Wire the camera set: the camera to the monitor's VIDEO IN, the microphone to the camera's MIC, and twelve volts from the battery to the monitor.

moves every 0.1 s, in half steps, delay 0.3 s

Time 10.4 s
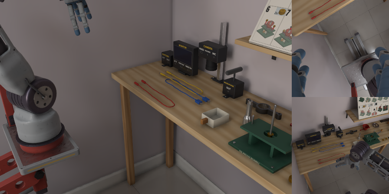C527 R431571544519597513510512401126t518426647i518574647m482574647r482426647e366520457

hold
B505500500
B518500500
B535500500
B548500500
B553500500
B549500500
B537500500
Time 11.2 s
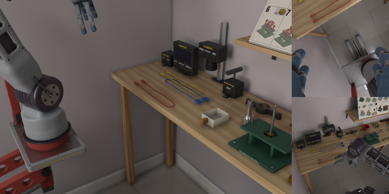C527 R436571547519597513510512401126t518426647i518574647m482574647r482426647e371520460

B520500500
hold
hold
hold
hold
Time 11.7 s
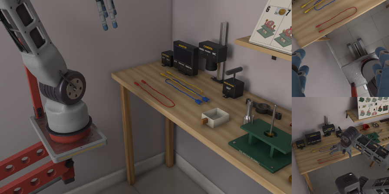C527 R455571559519597513510512401126t518426647i518574647m482574647r482426647e389520472

hold
R520514515501490496500t500501500
R544530529501480492500t500504500i500496500m500496500r500504500
R568550541502468488500t500507500i500493500m500493500r500507500
R580558543503462484500t500509500i500490500m500490500r500510500
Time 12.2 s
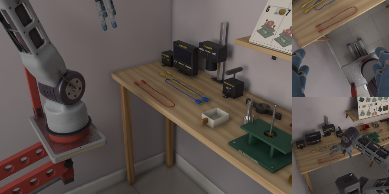C527 R454571558519597513510512401126t518426647i518574647m482574647r482426647e389520472

R590564543501458480500t500510500i500490500m500490500r500510500
R593564537500458478500t500508500i500490500m500490500r500510500
R595566529498458475500t500506500i500490500m500490500r500510500
R594568521494456473500t500505500i500489500m500489500r500511500
R591566511492456472500t500506500i500489500m500489500r500511500
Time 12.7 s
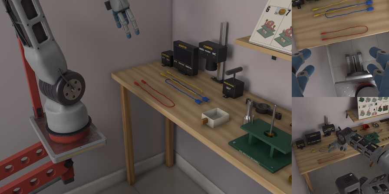C527 R473585569526594521541509409106t518439647i518561647m482561647r482439647e393516484

R590566504490456472500t500507500i500489500m500489500r500511500
R588566496488456472500t500508500i500489500m500489500r500511500
R587566490484456471500t500508500i500489500m500489500r500511500
R584564483480456471500t500508500i500489500m500489500r500511500
R583564477478456470500t500508500i500489500m500489500r500511500
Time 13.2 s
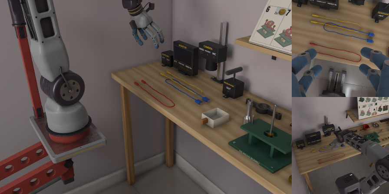C527 R495600573535590527569494428083t518448647i518546647m482546647r482454647e404512498

R580564470474454472500t500508500i500489500m500489500r500511500
R576564466470454475500t500509500i500488500m500488500r500512500
R572564465465454478500t500510500i500494500m500494500r500506500
R570564465464452484500t500511500i500495500m500495500r500505500
R567564464461450494500t500511499
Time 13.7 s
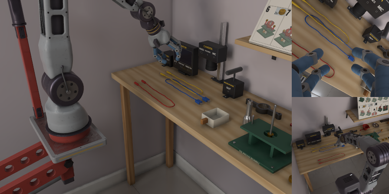C527 R518618568547584527587462468050t518462647i518528647m482528647r482472647e419512509

R564564468459450504500t500506498i500490497m500490497r500510497
R557562475460454520500t500519493i500471487m500471487r500529487
R550560482462458534500t500502500i500501500m500501500r500499500
R536556490466466547500t500498502
R523552494471474552500
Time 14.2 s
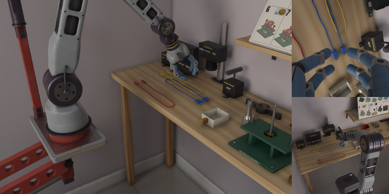C527 R535634559542589519587455520023t518478645i518517645m482517645r482483645e440516518

R511548498481486542500
R502542498490494527500
R498526500
R500510500497500504500
hold
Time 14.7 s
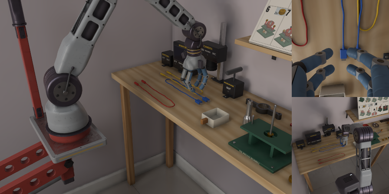C527 R541648556503600501588496547025t518479646i518520646m482520646r482480646e466529526

hold
R503514507500490500500t500498500i500503500m500503500r500497500
R508530513500482500500
R510540516500478500500
R508538513502480500500
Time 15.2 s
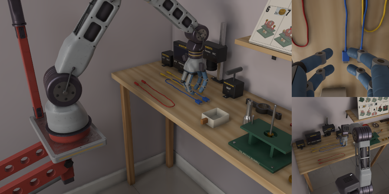C527 R541651556500600500588500548026t518479646i518521646m482521646r482479646e470531528

R505536509
R503532505500494500500
R500524502
R500518500
R500514500
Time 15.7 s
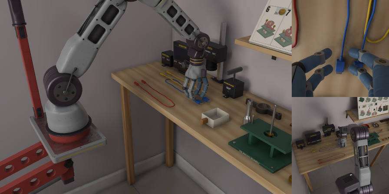C527 R542660559500600500580500560030t518477646i518523646m482523646r482477646e475536531

R500512500
hold
Rm500501501
hold
hold
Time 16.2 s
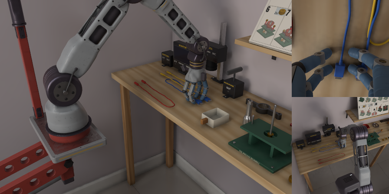C527 R543663559500600500579500561030t518477646i518523646m482522646r482476646e477538532

Rt500503501i500498501m500498501r500503501
Rt500504500i500496500m500496500r500504500
Rt500505500i500496500m500495500r500505500
Rt500506500i500495500m500495500r500505500
Rt500505500i500496500m500495500r500505500
Rt500505500i500496500m500495500r500505500
Rt500506500i500495500m500495500r500505500
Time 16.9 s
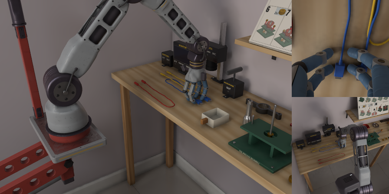C527 R543663560500600500579500561024t518480647i518521646m482520647r482479647e477538532

Rt500506500m500499500r500501500
Rt500506500i500495500
Rt500506500i500495500
Rt500506500i500495500
Rt500506500i500495500
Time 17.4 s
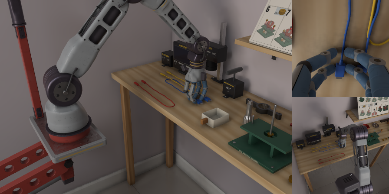C527 R543663560500600500579500561010t518488647i518514646m482517647r482482647e477538532

Rt500506500i500495500
Rt500506500i500494500
Rt500506499i500493499
Ri500492499
Rt500513493i500484492m500487495r500513495
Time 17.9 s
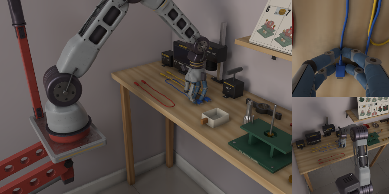C527 R542663559499600500579500561000t518494648i518510647m482517647r482482647e477538532

Rt500531480i500460472m500462478r500538478
Rt500543464i500447447m500447456r500553456
Rt500544459i500445438m500445447r500555448
hold
Rm500446449
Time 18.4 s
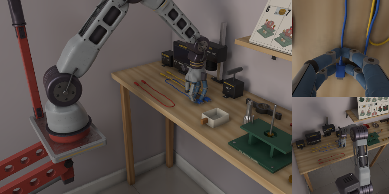C527 R543663560500600500579500561000t518497647i518507647m482515646r482485646e477538532

Ri500446440
hold
hold
R495482505501498494500t500543461
R492458515504494485500
R483448530511480467500
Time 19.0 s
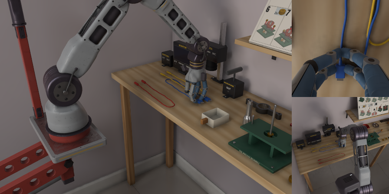C527 R543664560500600500579500561000t518498646i518507646m482514645r482485645e477538532

R478458539516468452500
R472470546517458444500
R472480550515454444500
R473488556508448449500
R472488562499444453500
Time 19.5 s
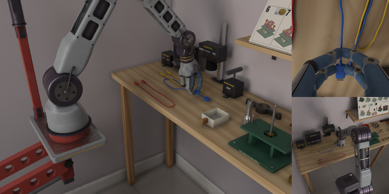C527 R540655565520598509569480570000t518498646i518507646m482514645r482485645e465529530

R471490570490440464500
R470492576480438474500
R471496578475438482500
R471498578472438487500
R472500575466440499500
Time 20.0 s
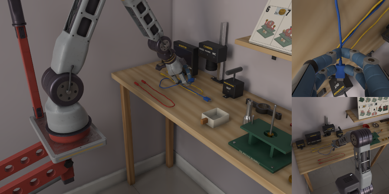C527 R533651582549582531511459590000t518498646i518507646m482514645r482485645e454524531

R474500573460444510500
R479500570457450526500
R486504563454456535500
R494508560454466545500
R503514557456476548500
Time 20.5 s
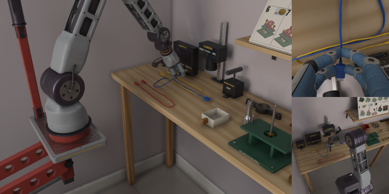C527 R526650601534590528461486591000t518498646i518507646m482514645r482485645e453526539

R513520547468488537500
R521522534483496520500
R518514517493500507500
hold
hold
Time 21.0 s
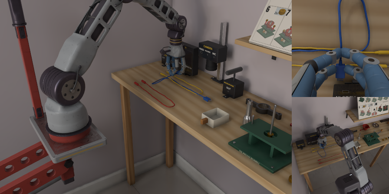C527 R525654614498600499443500582000t518498646i518507646m482514645r482485645e466542556

hold
hold
R504500511
R509500522502500498500
R514500527
R517498523
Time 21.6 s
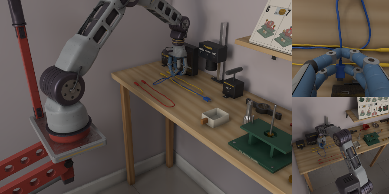C527 R526655615496600497443500582000t518498646i518507646m482514645r482485645e469546559

R519500521
R518500517
R514500512
R511500508
R509500506
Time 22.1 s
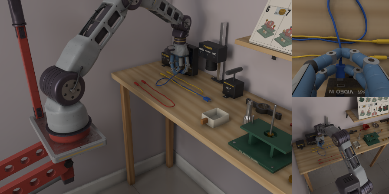C527 R529655620497600498443500582000t518498646i518507646m482514645r482485645e471550562

R510500504
R510498504
R509500506
R513498508
R517498509
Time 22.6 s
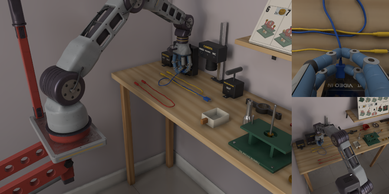C527 R533655623497600498443500582000t518498646i518507646m482514645r482485645e473553564

R517498509
R515498508
hold
Rr500554449
hold
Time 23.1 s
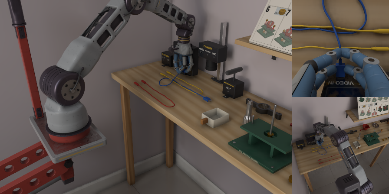C527 R534655624496600497443500582000t518498646i518507646m482514645r482485645e474555564

hold
R504498503
R502498502
R500500500
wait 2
R502498500
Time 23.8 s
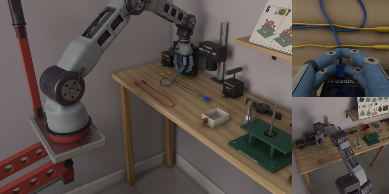C527 R535655624497600498443500582000t518498646i518507646m482514645r482485645e474555565

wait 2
Rt501538467i500448448m500449456r500551456
Rt501518486i500468477m500467480r500534480
Rt500490499i500502497m500496498r500504498
Rt500479501i500517500m500509501r500492501
Rt500480502m500510501r500491501
Rt500488501m500509501r500491501
Rm500504501r500496501
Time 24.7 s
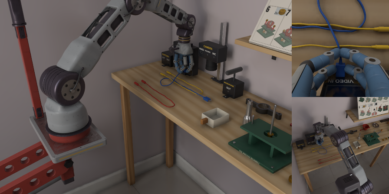C527 R535655624497600498443500582000t518492645i518506644m482516646r482484646e474555565

Rm500500501r500499500
Rm500499500r500501500
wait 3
R493478491503500496500
R489458480508504491500
R489454466522514477500
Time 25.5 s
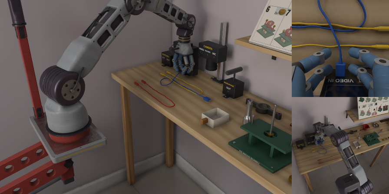C527 R535655624497600498443500582031t518476646i518523646m482523647r482476647e474555564

R496476459536524465500
R499486455545532459500
R503496458547536461500
R505498456548540465500
R510500453549542471500
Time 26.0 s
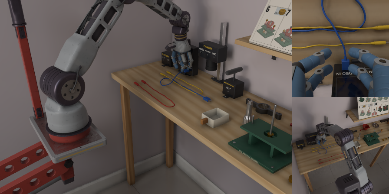C527 R534648619512599512450496587031t518476646i518523646m482523647r482476647e466540555

R514500448550546478500
R519498442549550488500
R522496437545552499500
R523494433539552510500
R525494431536554518500
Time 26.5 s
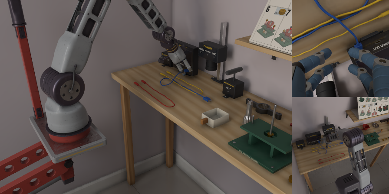C527 R537647608547579539479468592031t518476646i518523646m482523647r482477647e457528542

R527492429533554523500
R527492431526554530500
R527492433516552539500
R528494440505550547500
R530494442498546552500
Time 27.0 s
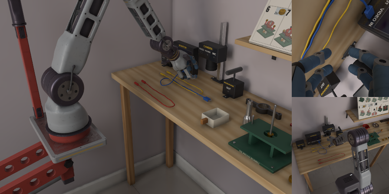C527 R543645591559571539524439575031t518476646i518523646m482523647r482477647e457526534

R529496446489542557500
R526502451485536558500
R525512457476526561500
R522522463474518559500
R514534474481510544500
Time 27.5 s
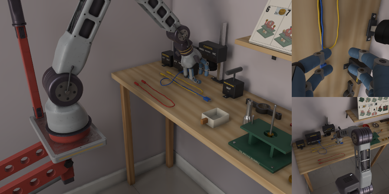C527 R549644576543588522570452554031t518476646i518523646m482523647r482477647e461527530

R506540485490504523500
R501528492
R500512498498500502500
hold
hold
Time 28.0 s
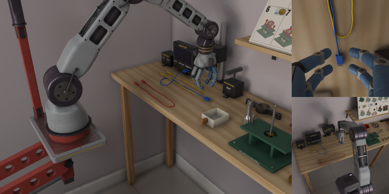C527 R553651567501600501590499543031t518476646i518523646m482523647r482477647e478539533

R498516498500490500500
R499534496500480500500
R499546496500482500500
R498542498500488500500
R500534500500494500500
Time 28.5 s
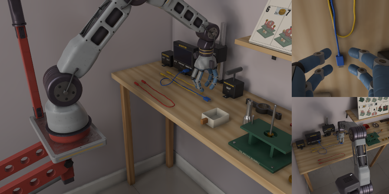C527 R553653566500600500589500545031t518476646i518523646m482523647r482477647e479540534

R500522500
R500514500
R500510500
hold
hold
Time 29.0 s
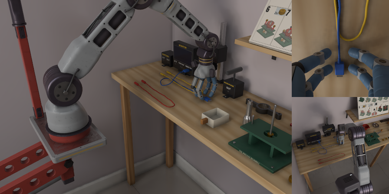C527 R553662566500600500585500553031t518476646i518523646m482523647r482477647e482544535

Ri500499500m500498500r500502500
Rt500504500i500496500m500495500r500505500
hold
Ri500496500m500495500r500505500
Rt500504500i500496500m500495500r500505500
Ri500496500m500495500r500505500
Rt500504500i500496500m500495500r500505500
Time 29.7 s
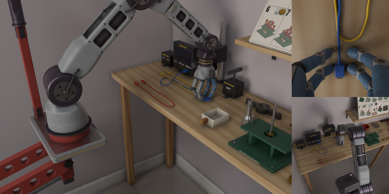C527 R553663566500600500585500553025t518479646i518520646m482520647r482480647e483544535

Rt500504501i500496501m500500499r500501500
Ri500496500m500500499r500500499
Rt500504500i500495500
Rt500506500i500495500
Ri500495500m500501500
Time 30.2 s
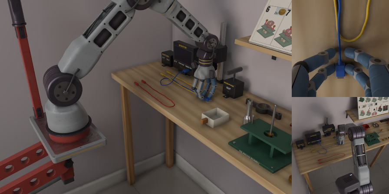C527 R553663566500600500585500553014t518485646i518515647m482516647r482482647e483544535

Rt500505500i500495500
Rt500506500i500495500
Ri500494499
Rt500507499i500493499
Rt500512494i500483492m500486495r500514495
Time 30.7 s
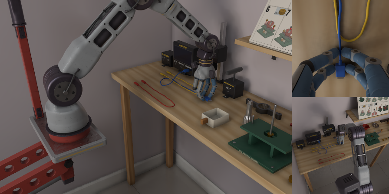C527 R553663566500600500585500553003t518491647i518509647m482517646r482482646e483544535

Rt500530480i500460471m500461477r500538478
Rt500543464i500446445m500447455r500553456
Rt500545459i500444437m500445448r500554449
Rt500543461i500446440
Rm500445449r500553450
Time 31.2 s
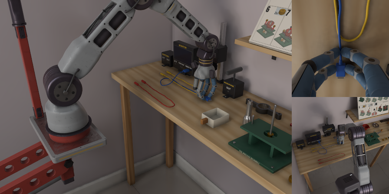C527 R553663566500600500585500553000t519493648i518509648m482515646r482485645e483544535

Rr500553451
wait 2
R497476506503496494500
R492454513506490487500
R484446524508472473500
R479460531510456463500
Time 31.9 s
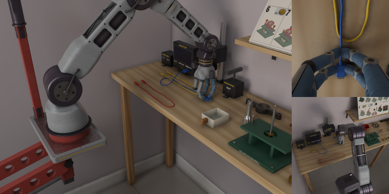C527 R553663566500600500585500553000t518495646i518506646m482515645r482487644e483544535

R474464536509444459500
R474466538504440462500
R475464541497436469500
R475462541492434474500
R477460541485432481500
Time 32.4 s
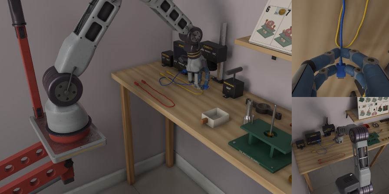C527 R549652573525596512559475577000t518495646i518506646m482515645r482487644e469533533

R477458543482432487500
R479456543479434493500
R479450543476434496500
R481450544473436506500
R485448544471438518500
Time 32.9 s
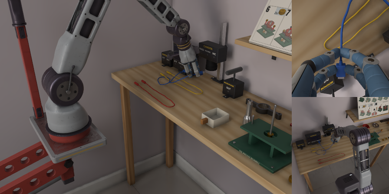C527 R543642584533592520502479598000t518495646i518506646m482515645r482487644e459526532

R493446545469446529500
R498446548468456535500
R511462544475474528500
R523480536487490518500
R519492519
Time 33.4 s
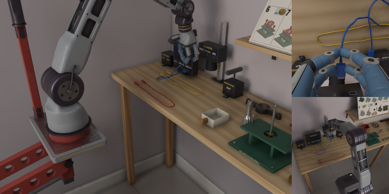C527 R539629595512599509452498588000t518495646i518506646m482515645r482487644e459528537

hold
R500498500500500500500
hold
hold
R511502506500502498500
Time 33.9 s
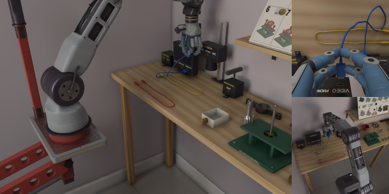C527 R541624601501600501446500584000t518495646i518506646m482515645r482487644e467537546

R522502512503502496500
R520502511
R513500506
R509500506
R509500506
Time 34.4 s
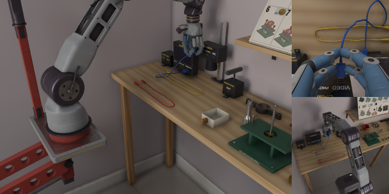C527 R544625602502600501446500584000t518495646i518506646m482515645r482487644e469538546

R507500505
R509500506
R513500508
R515500508500500498500
R515500508
